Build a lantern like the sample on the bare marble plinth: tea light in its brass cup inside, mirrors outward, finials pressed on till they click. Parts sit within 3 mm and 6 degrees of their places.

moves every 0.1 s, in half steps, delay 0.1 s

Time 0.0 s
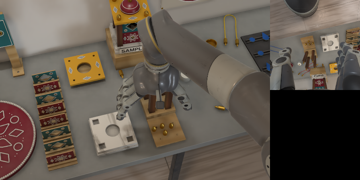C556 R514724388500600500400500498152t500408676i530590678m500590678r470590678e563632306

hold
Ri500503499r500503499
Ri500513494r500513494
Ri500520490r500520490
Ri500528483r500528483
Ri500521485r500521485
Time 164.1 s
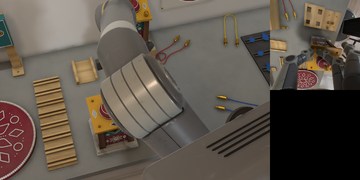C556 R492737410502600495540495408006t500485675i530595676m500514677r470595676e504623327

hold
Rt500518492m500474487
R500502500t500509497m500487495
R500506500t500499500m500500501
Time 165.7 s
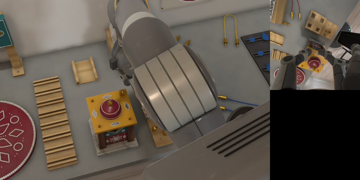C556 R505732408503600497576495435020t500477676i530621660m500521678r470621660e523613327

R581572456501404498500
R566584457501408498500
R551588463501412498500i500501499r500501499
R534588473501420498500
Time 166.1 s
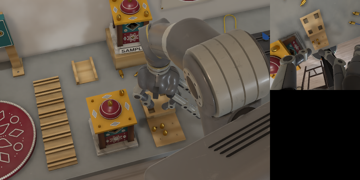C556 R522749399505600500600495502021t500477676i530624657m500521678r470624658e532611331

R522582482500430500500
R512562491500450500500
R506538497500470500500
R502518497500486500500
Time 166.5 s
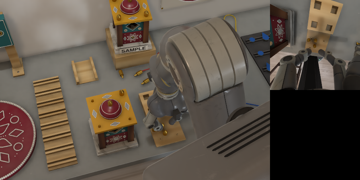C556 R526765396505600502588495547021t500477676i530625657m500521678r470624657e526615339

R501506498
hold
hold
R500512500
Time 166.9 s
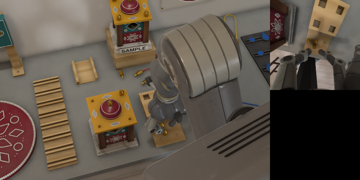C556 R526766396505600503586495551021t500477676i530625657m500521678r470624657e526615340

R500524500
R500526500
R500522500
R501514498
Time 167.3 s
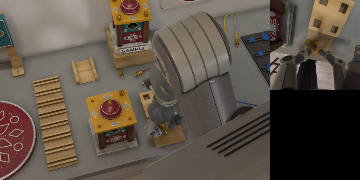C556 R526771396505600502586495550021t500477676i530625657m500521678r470625657e522617344

R500508500t500504500m500496500
R500506500
R500506500t500504500m500495500
Rt500499500m500495500
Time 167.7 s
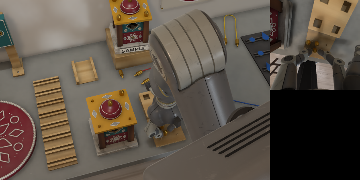C556 R526773396504600503586495550014t500479676i530625657m500517678r470625657e521618346

Rt500501500m500499500
Rt500506498i500498502m500493497r500498502
Rt500513495i500493506m500483492r500493506
Rt500520491i500493506m500473486r500493506
